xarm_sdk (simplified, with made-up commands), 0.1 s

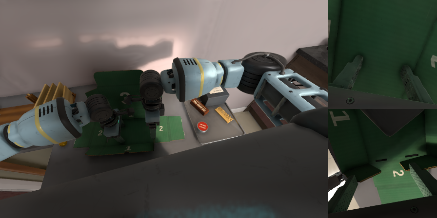R 396 -30 886, -13 8 -99, 98 -14 -14, 92. L 430 115 815, -1 -8 -100, -99 11 0, 67. Base. Head -14 56. Camera 152 -18 1355, 55 -14 -82, -25 -97 0
right.set_servo_cartesian([396.0, -30.4, 886.1, -172.1, -3.6, 81.3])
right.set_gripper_position(709)
left.set_servo_cartesian([429.7, 115.4, 815.4, -179.9, -4.7, -96.5])
left.set_gripper_position(520)
base.move(0.0, 0.0, 0.0)
head.move(-14.4, 55.6)

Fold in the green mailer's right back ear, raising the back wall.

right.set_servo_cartesian([408.4, -33.3, 872.6, -169.5, -2.9, 81.1])
right.set_gripper_position(594)
left.set_servo_cartesian([428.7, 116.1, 801.5, -180.2, -4.9, -96.6])
left.set_gripper_position(522)
base.move(0.1, 0.0, 0.0)
